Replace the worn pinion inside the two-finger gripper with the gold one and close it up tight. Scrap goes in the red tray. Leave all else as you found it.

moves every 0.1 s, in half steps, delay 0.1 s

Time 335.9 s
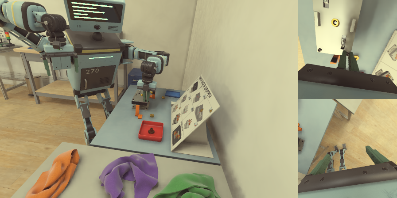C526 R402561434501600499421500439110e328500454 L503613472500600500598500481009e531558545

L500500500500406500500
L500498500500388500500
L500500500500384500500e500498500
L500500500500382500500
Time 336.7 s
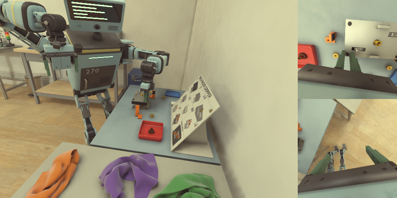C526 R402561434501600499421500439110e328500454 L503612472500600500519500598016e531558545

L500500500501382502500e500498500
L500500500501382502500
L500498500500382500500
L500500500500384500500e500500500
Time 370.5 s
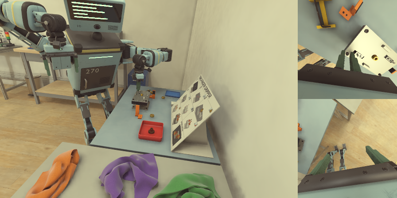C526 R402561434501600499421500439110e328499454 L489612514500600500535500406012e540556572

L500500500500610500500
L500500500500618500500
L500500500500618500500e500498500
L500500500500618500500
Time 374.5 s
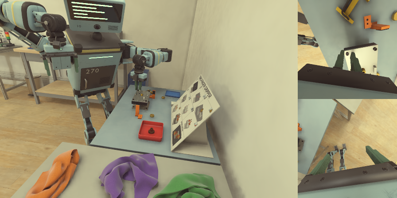C526 R402561434501600499421500439110e328500454 L489612514500600500585500448020e540556572

L532448498500440500500
L560466498500422500500e503480539
L584488496500414500500e503488549
L599504495500412500500
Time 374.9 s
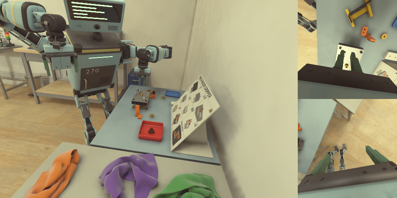C526 R402561434501600499421500439110e328500454 L498602513500600500600500495020e540551577

L603510494500414500500
L599510495500418500500
L580508497500434500500
L560506498500452497500
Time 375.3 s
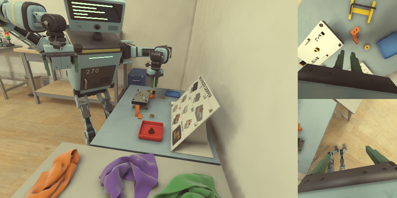C526 R402561434501600499421500439110e328500454 L517604512499600500587501549020e541553586

L532502498500474497500
hold
L500500500
hold
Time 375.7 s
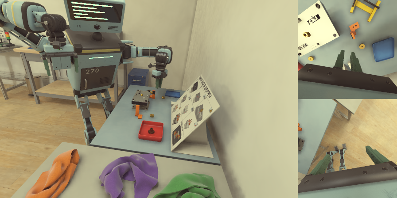C526 R402561434501600499421500439110e328500454 L525605512500600500573500568020e541554588

hold
B499497503
B496492508
B493487513
B491482519
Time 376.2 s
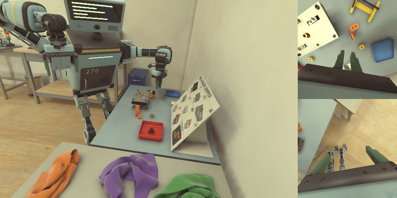C526 R402561434500600499421500438110e327500453 L525605513500600500573500569020e539554589

B489477524
B487473528
B485470531
B484467534
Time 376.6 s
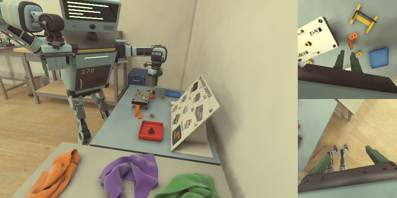C526 R401561432500600499425500434110e324500446 L518605519500600500569500573020e526554597

B483464537
B483463538
B483463538
B483464537
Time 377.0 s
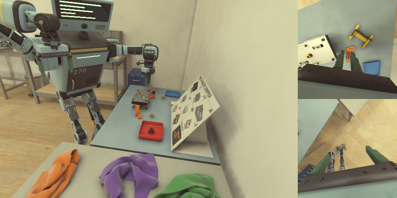C526 R398561429501600499434500425110e321500435 L504605529500600500559500580020e505554607

B483465537
B484467535
B485469531
B487473528
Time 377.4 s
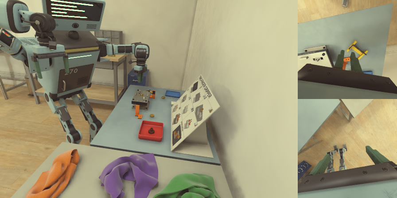C526 R395561426501600500442500418110e319500424 L490604537500600500550500586020e482554615

B489477524
B491482519
B493487514
B496492508
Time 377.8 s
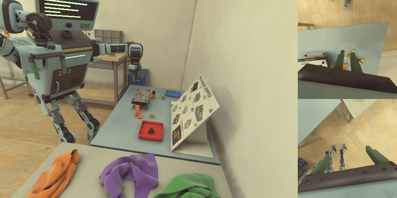C526 R394561424501600500449500414110e317500415 L480605542500600500544500590020e466554618

hold
hold
hold
hold
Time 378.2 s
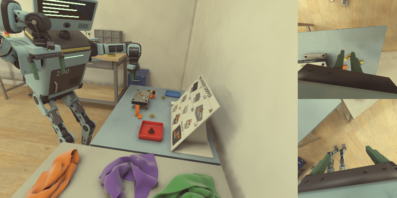C526 R394561423501600500450500413110e317500414 L478605542500600500542500591020e463554619

hold
hold
hold
L501502502500494500493
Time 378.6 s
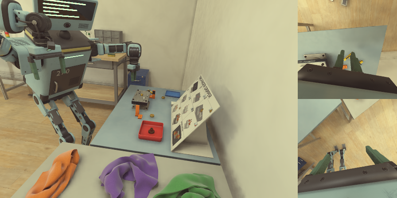C526 R394561423501600500450500414110e317500414 L478605542500600500542500591020e464554619

L507506505504468499500
L512510508509438498500
L512512508509424498500
L510514510510422500500
